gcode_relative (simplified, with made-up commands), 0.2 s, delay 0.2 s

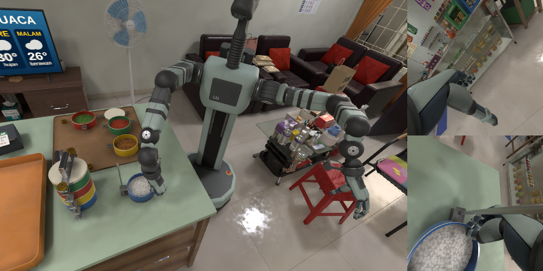R 608 -161 45, 2 -40 -92, 11 91 -39, 0, tips 12 32 104, 20 45 104, 4 45 104, -9 36 47. L 541 519 227, 5 3 -100, -76 -65 -5, 81, tips 13 10 103, 18 -89 104, 3 -89 105, -11 -90 102. Base. Camera 1041 44 810, -74 -8 -67, -24 96 15

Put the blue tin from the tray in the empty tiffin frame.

T1 G91 G1 X0.0 Y0.0 Z0.0 A0.0 B0.0 C0.0 S12.9
T1 M100 (thumb) 0.0 -7.2 0.8
T1 M100 (index) 1.0 7.5 0.0
T1 M100 (middle) 0.0 6.8 1.0
T1 M100 (ring) 0.0 -1.0 2.1
